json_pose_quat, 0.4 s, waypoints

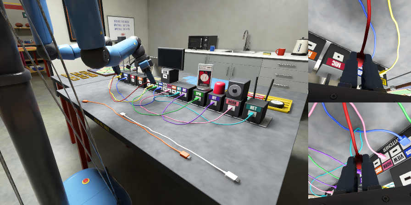R 479 -122 135, 31 -29 -90, 67 74 0, 13. L 480 236 134, 39 17 -90, -40 91 0, 13. Base. Camera -149 -762 377, 65 65 -39, 70 -71 -1
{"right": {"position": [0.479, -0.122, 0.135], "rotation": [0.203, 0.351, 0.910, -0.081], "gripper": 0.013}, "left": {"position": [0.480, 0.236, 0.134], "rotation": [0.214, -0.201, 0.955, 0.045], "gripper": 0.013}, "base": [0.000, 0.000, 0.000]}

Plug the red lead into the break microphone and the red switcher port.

{"right": {"position": [0.514, -0.020, 0.120], "rotation": [0.216, 0.141, 0.966, -0.027], "gripper": 0.000}, "left": {"position": [0.513, 0.232, 0.119], "rotation": [0.218, -0.080, 0.973, 0.016], "gripper": 0.000}}
